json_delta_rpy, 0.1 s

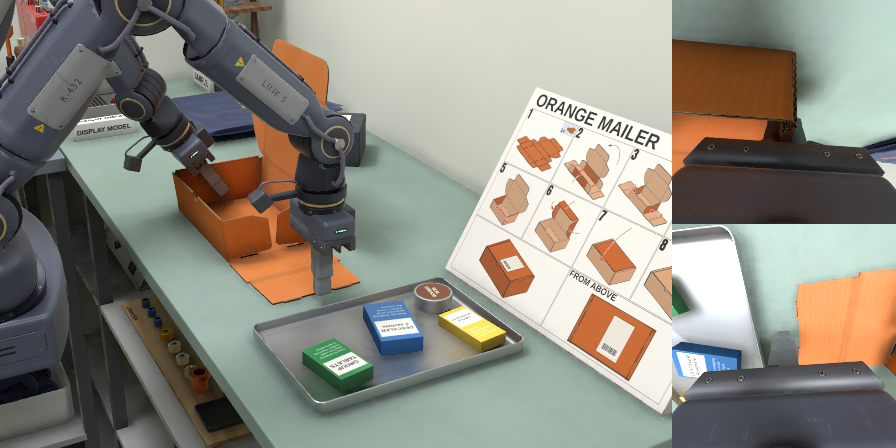R 491 -287 27, 0 0 -100, -1 100 0, 0. L 487 121 32, 55 1 -83, -1 100 0, 9. Base. Camera 4 -1289 625, 41 81 -41, 89 -45 0

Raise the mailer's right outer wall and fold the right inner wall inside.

{"left": {"grip": 0.04}}
